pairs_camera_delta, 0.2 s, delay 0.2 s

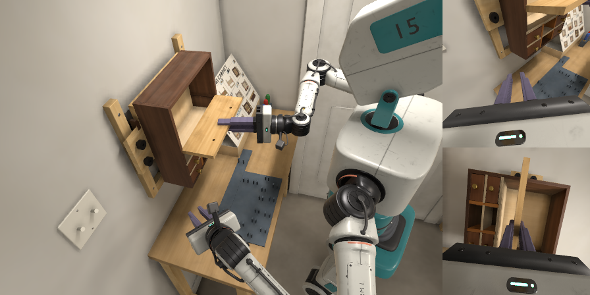R 2 -77 959, -98 -1 18, -12 -70 -70, 14. L -75 200 851, -39 -10 92, 84 -44 31, 22. Base. Camera 1040, -11 -70 -70

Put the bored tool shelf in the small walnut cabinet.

R: position x=-23 y=-5 z=+7 rotation rx=+0.0 ry=-0.2 rz=+0.5 grip=-14 | L: position x=+0 y=+0 z=+0 | base forward=+0 left=+0 turn_left=+0.0
